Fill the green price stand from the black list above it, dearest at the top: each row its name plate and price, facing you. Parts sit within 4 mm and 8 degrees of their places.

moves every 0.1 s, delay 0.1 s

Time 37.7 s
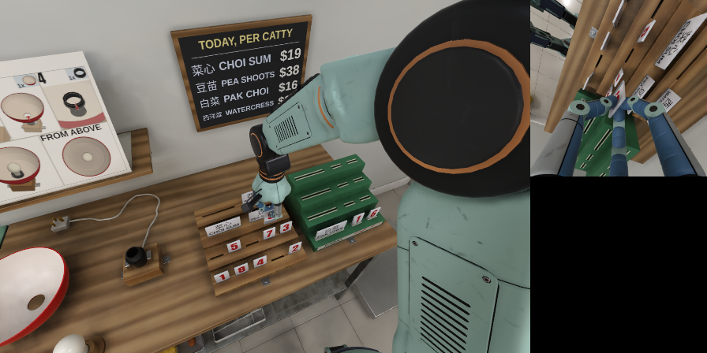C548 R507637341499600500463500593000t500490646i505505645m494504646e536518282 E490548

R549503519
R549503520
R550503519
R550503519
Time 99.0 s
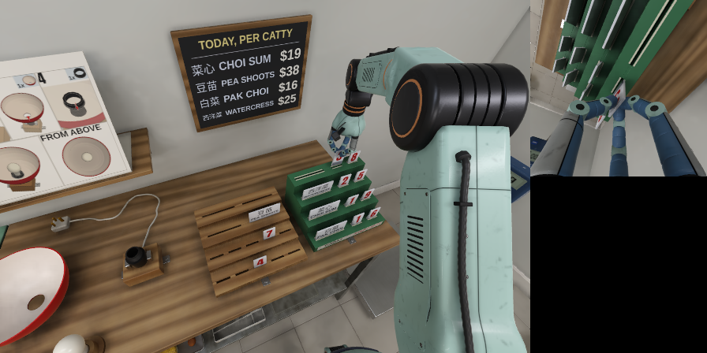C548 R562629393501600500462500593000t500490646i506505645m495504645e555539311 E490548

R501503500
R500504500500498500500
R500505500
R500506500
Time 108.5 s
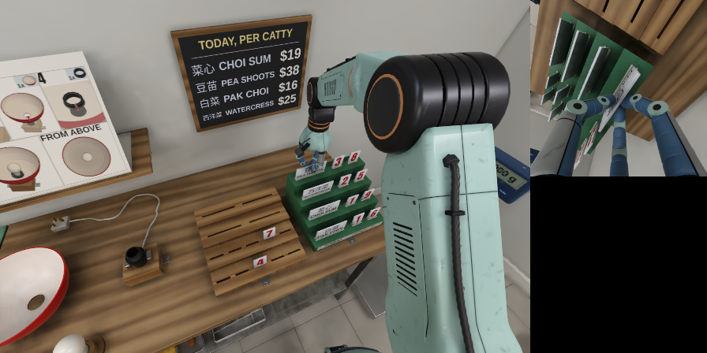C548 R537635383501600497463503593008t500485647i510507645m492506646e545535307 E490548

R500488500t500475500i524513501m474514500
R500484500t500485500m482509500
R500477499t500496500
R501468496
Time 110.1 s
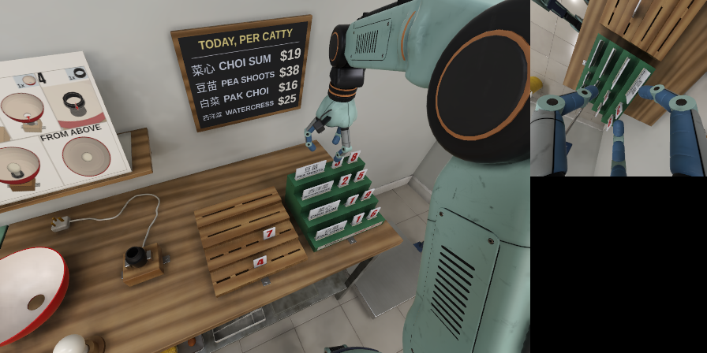C548 R543605369501600497463503593066t500459646i535521646m464521646e548520287 E490548

hold
hold
hold
hold
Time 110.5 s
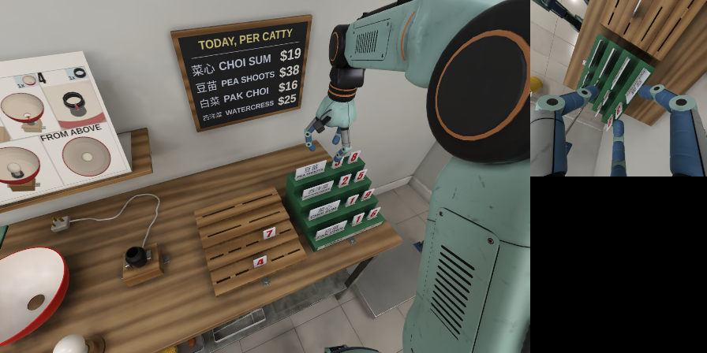C548 R543605369501600497463503593066t500459646i535521646m464521646e548520287 E490548

hold
hold
hold
hold
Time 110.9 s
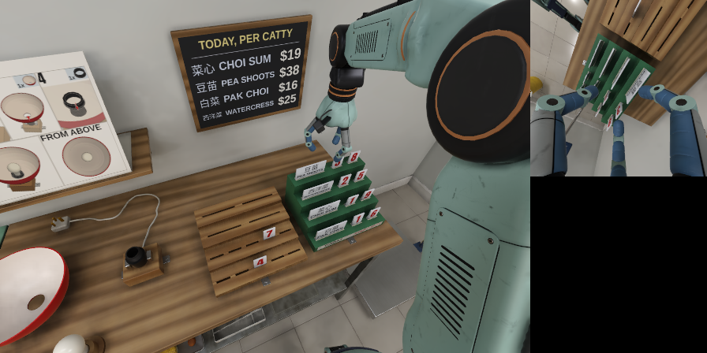C548 R543605369501600497463503593066t500459646i535521646m464521646e548520287 E490548

hold
hold
hold
hold
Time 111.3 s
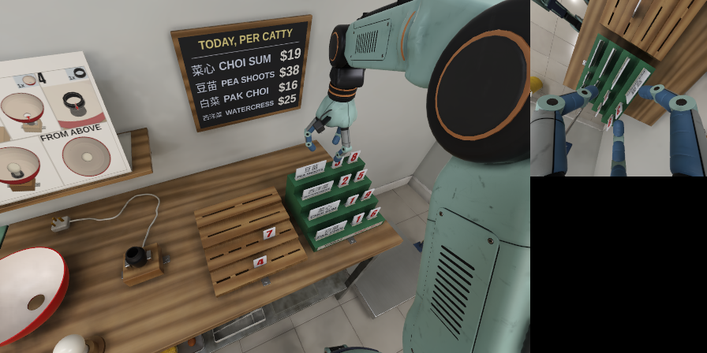C548 R543605369501600497463503593066t500459646i535521646m464521646e548520287 E490548

hold
hold
hold
hold
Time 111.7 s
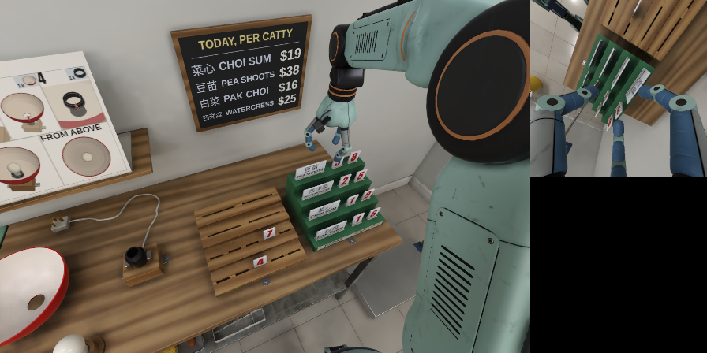C548 R543605369501600497463503593066t500459646i535521646m464521646e548520287 E490548

done
